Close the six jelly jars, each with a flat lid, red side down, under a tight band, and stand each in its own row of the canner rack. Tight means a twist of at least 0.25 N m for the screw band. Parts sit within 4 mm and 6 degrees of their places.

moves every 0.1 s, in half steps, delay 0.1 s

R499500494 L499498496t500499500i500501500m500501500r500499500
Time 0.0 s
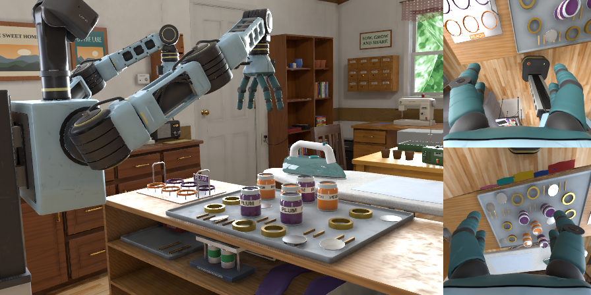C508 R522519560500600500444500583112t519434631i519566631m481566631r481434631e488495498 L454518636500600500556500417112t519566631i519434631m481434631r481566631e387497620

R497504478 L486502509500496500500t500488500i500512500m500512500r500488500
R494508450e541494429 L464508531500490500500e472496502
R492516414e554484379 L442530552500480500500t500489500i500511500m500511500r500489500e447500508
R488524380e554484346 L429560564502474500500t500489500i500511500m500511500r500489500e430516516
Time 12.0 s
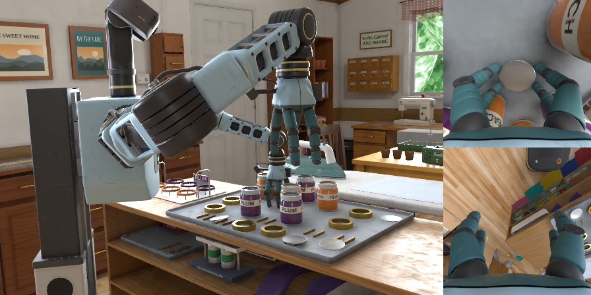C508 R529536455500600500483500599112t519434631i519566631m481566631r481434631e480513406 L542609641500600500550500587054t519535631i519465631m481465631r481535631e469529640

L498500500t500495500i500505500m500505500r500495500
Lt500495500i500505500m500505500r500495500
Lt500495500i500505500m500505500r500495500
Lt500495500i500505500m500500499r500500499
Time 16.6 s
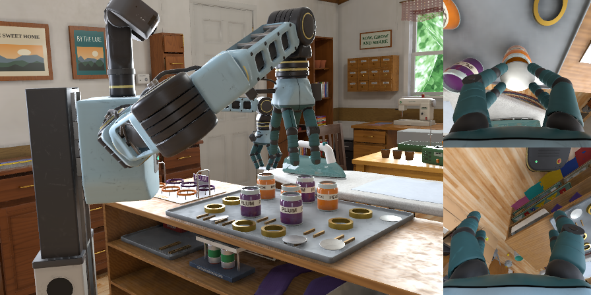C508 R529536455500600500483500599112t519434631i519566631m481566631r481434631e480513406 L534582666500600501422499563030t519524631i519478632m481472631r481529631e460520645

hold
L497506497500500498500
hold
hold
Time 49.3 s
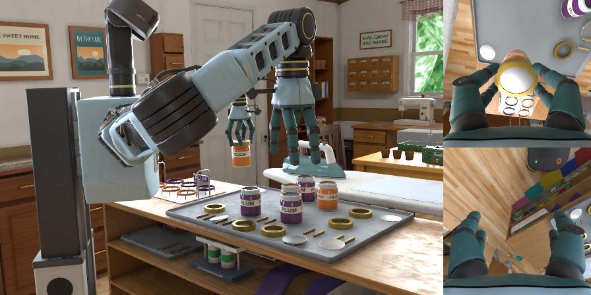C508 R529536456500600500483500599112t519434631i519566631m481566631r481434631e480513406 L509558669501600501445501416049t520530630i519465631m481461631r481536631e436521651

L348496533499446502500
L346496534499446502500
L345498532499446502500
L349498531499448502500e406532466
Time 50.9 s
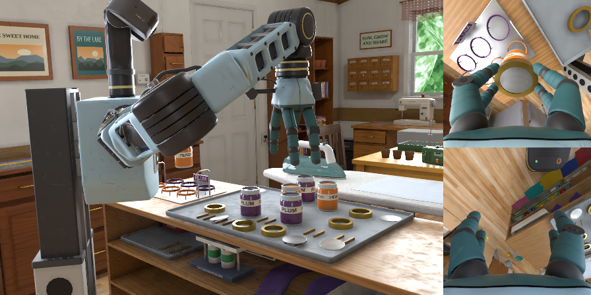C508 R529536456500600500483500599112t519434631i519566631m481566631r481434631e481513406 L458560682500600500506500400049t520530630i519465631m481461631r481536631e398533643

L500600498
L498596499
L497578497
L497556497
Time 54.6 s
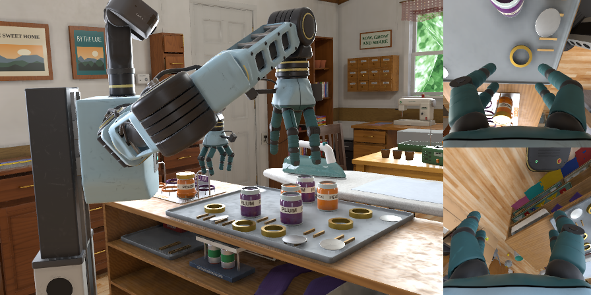C508 R529536455500600500483500599112t519434631i519566631m481566631r481434631e481513406 L491576629499600502427500431065t518541631i519459631m481460631r481541631e416528649

L587500354496562499500
Re500500500 L585500355498562499500e663482487
L585500355498560499500e665482470
L585498355498560499500e663480452
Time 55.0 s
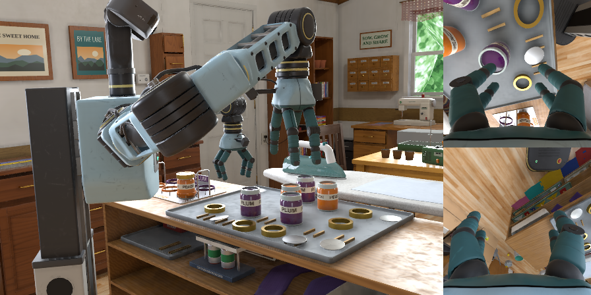C508 R529536455500600500483500599112t519434631i519566631m481566631r481434631e481513406 L505576605499600501408499460065t518541631i519459631m481460631r481541631e441526651

L585498355498560499500e659484434
L585500355498562499500e648488422
L585504355498562499500e639494408
L585510355497562497500e631498391
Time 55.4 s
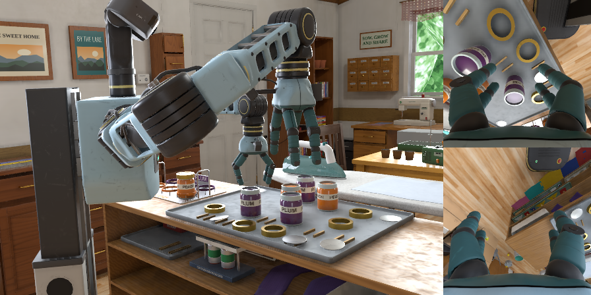C508 R529536455500600500483500599112t519434631i519566631m481566631r481434631e481513406 L520576582498600501400499493065t518541631i519459631m481460631r481541631e467523641

L584522357497562497500e613506387
L582536360497562497500
L577560371499560496500
L566582386499560496500
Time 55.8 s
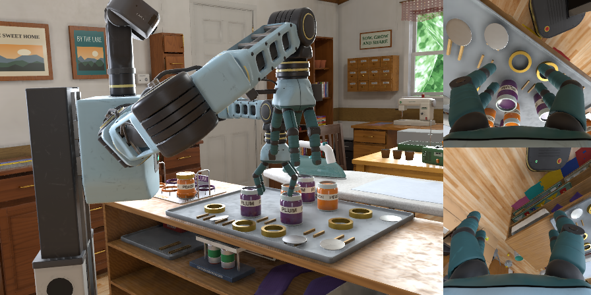C508 R529536455500600500483500599112t519434631i519566631m481566631r481434631e480513405 L534580558498600501404498528065t518541631i519459631m481460631r481541631e487523623

L546598417499554496500
L529596448497546497500
L513570476497530497500
hold
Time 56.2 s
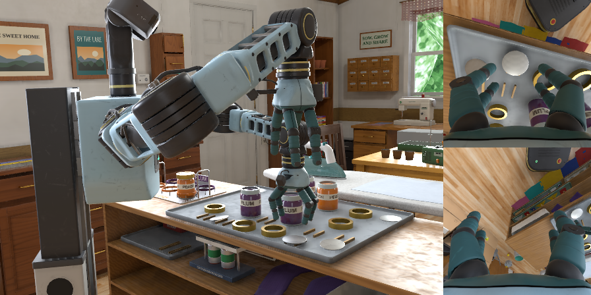C508 R529536455500600500483500599112t519434631i519566631m481566631r481434631e480513405 L542595545498600501416498555065t518541631i519459631m481460631r481541631e496530606

L498514499
hold
hold
hold
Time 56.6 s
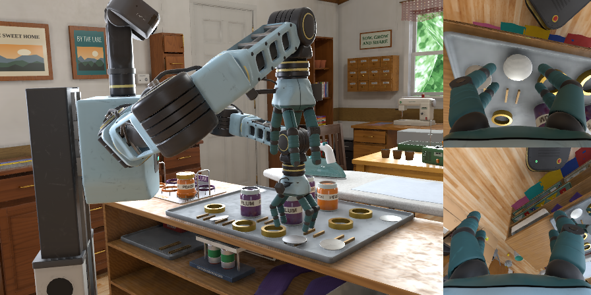C508 R529536455500600500483500599112t519434631i519566631m481566631r481434631e480513405 L542598544500600500419500558065t518541631i519459631m481460631r481541631e497533605

hold
L499498502
L499498504
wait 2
L499500502
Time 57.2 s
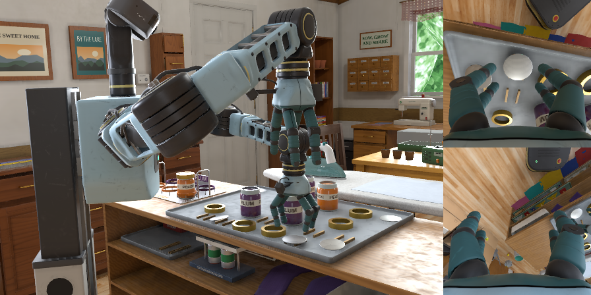C508 R529536455500600500483500599112t519434631i519566631m481566631r481434631e480513405 L542598544500600500419500558065t518541631i519459631m481460631r481541631e496533605

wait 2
Lt500495500i500505500m500505500r500495500
hold
Lt500495500i500505500m500505500r500495500
Lt500495500i500505500m500505500r500495500
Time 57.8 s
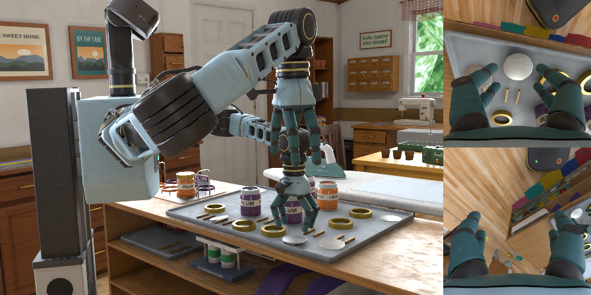C508 R529536455500600500483500599112t519434631i519566631m481566631r481434631e480513405 L542598545500600500419500558058t518537631i519463631m481463631r481537631e496533605

Lt500495500i500505500m500505500r500495500
Li500506500m500506500r500494500
Lt500490498i500516497m500516497r500484497
Lt500496499i500506499m500506499r500494499
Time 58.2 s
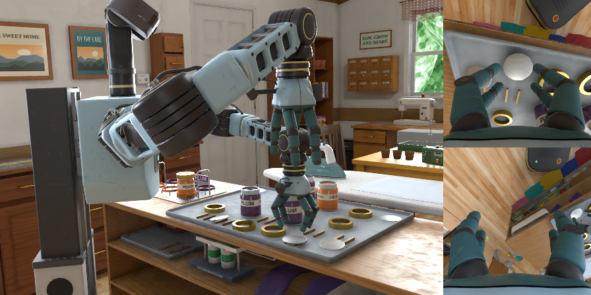C508 R529536455500600500483500599112t519434631i519566631m481566631r481434631e480513405 L542598545500600500419500558047t518532631i519468631m481469631r481532631e496533605

L497508503t500501500i500498500m500498500r500502500
L495524503e500506498
L495538505t500504501e501512496
L495546505
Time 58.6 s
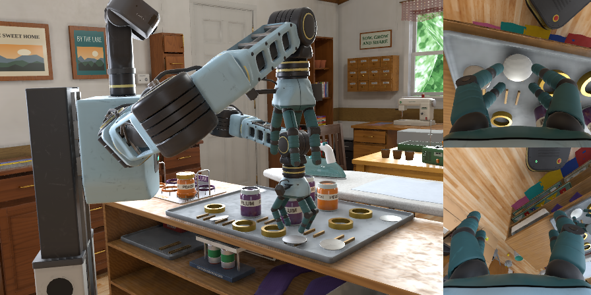C508 R529536455500600500483500599112t519434631i519566631m481566631r481434631e480513405 L542600545500600500419500558044t518530630i519470631m481471631r481530631e496533605

L497544503
L497532503
L498518500
hold
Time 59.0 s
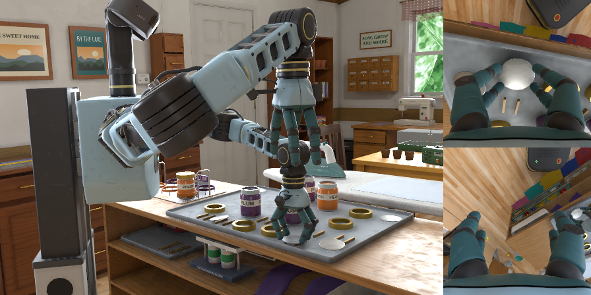C508 R529536455500600500483500599112t519434631i519566631m481566631r481434631e480513406 L542607545500600500419500558046t518531631i519469631m481469631r481531631e496536605

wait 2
L499504502t500499500i500502500m500502500r500498500
Lt500495499i500507499m500507499r500493499
L497504503t500494499i500509499m500509499r500491499
hold
Lt500495500i500508499m500509499r500491499
Lt500495500i500509499m500510499r500490499
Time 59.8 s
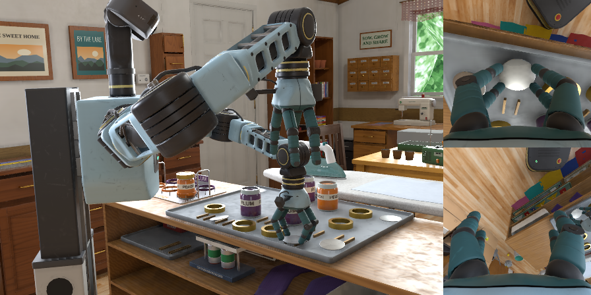C508 R529536455500600500483500599112t519434631i519566631m481566631r481434631e480513406 L542607545500600500419500558042t519529630i519471631m481471631r481530631e496536605

L497502503t500494499i500510498m500511498r500489498
L497482503500494500500t500492499i500511498m500512498r500488498
L497454503500484500500i500512497m500513497r500487497
L499408506500448500500t500492499
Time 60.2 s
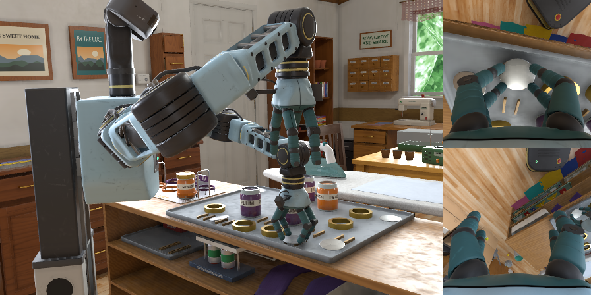C508 R529536455500600500483500599112t519434631i519566631m481566631r481434631e480513406 L542607545500600500418500558037t519527630i519474630m481473631r481527630e496536605

L497372515500412500500e498440519
L497360542500382500500e489436533
L499366574500370500500e475434553
L501390609500364502500
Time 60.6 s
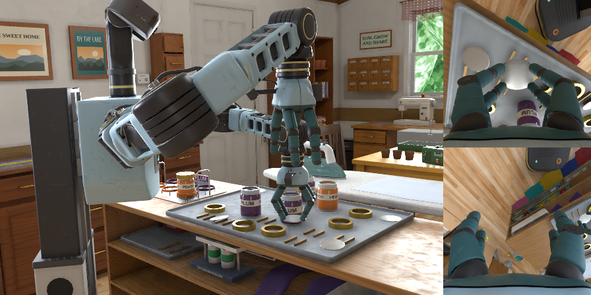C508 R529536455500600500483500599112t519434631i519566631m481566631r481434631e480513406 L542589547501600500402501521036t519526631i519474631m481473631r481527631e496528609

L503418635500364502500
L503444653500362502500
L503466662500364500500
L502482666500364500500e439494574
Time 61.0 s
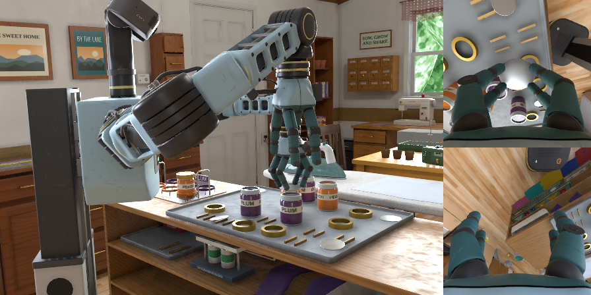C508 R529536455500600500483500599112t519434631i519566631m481566631r481434631e481514406 L543574567500600500415500447036t519526631i519474631m481473631r481527631e488521621

L502492666500364500500e439496566
L502496666500364502500e443494554
L501498664502366501500
L502498648502380501500
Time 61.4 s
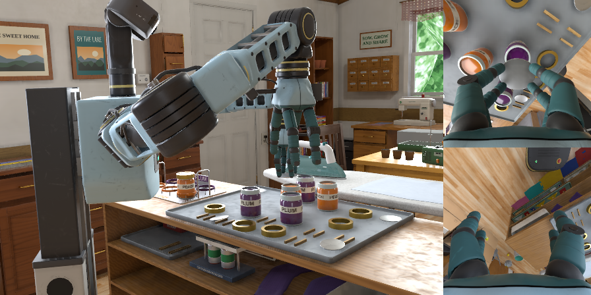C508 R529536455500600500483500599112t519434631i519566631m481566631r481434631e480513405 L544572594500600499477499403036t519526631i519474631m481473631r481527631e478521633

L500500621502400500500
L498500579502434500500
L497500540
hold
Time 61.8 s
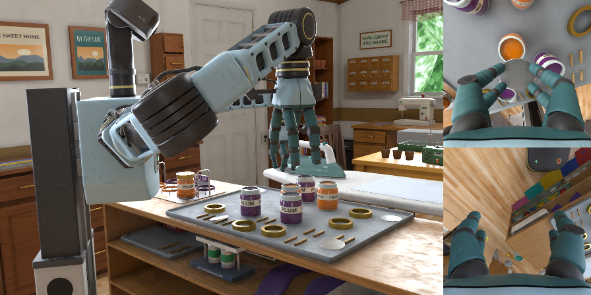C508 R529536455500600500483500599112t519434631i519566631m481566631r481434631e480514406 L544572615500600499537499407036t519526631i519474631m481473631r481527631e471521639

hold
hold
hold
hold
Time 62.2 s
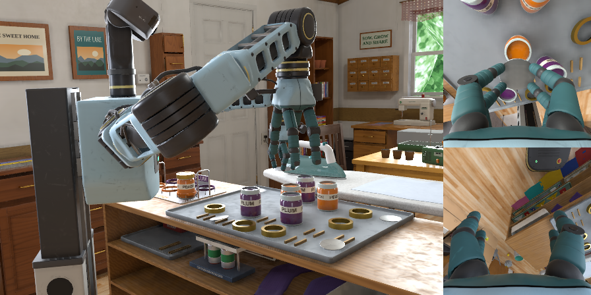C508 R529536455500600500483500599112t519434631i519566631m481566631r481434631e480514406 L544572617500600500541500409036t519526631i519474631m481473631r481527631e471521639

hold
hold
L498498499
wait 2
L516522507
L532544513
L535570517
L527576512
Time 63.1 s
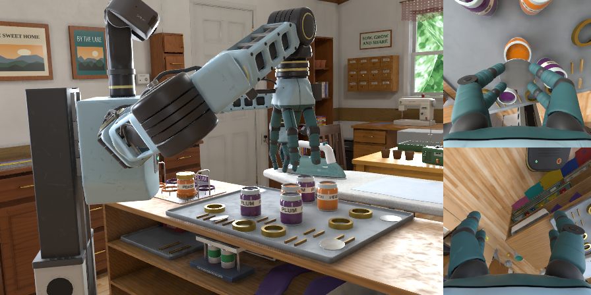C508 R529536455500600500483500599112t519434631i519566631m481566631r481434631e480514406 L547575617500600500541500409036t519526631i519474631m481473631r481527631e473522638

L512562507
L503540503
L498518500
hold
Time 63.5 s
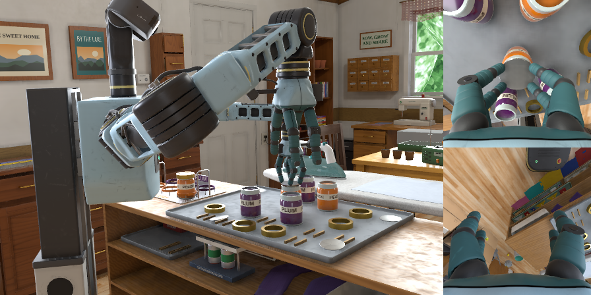C508 R529536455500600500483500599112t519434631i519566631m481566631r481434631e480514406 L550585619499600500541500409036t519526631i519474631m481473631r481527631e476527636

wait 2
Lt500495499i500510498m500511498r500490498
Lt500503500i500501500m500501500r500499500
Lt500512500i500489500m500489500r500511500
Lt500515500i500485500m500485500r500515500
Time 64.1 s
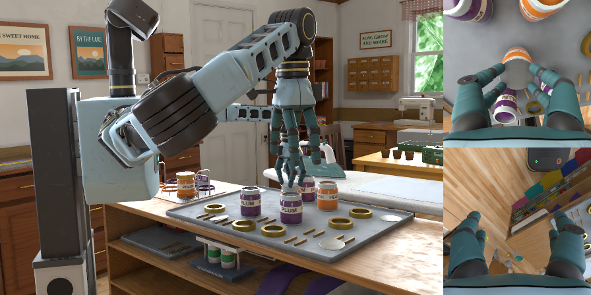C508 R529536455500600500483500599112t519434631i519566631m481566631r481434631e480514406 L550586619500600500541500409036t519526631i519474631m481473631r481527631e475527636

Lt500514500i500483500m500483500r500517500
Lt500507500i500491500m500490500r500510500
Lm500496500r500503500
hold
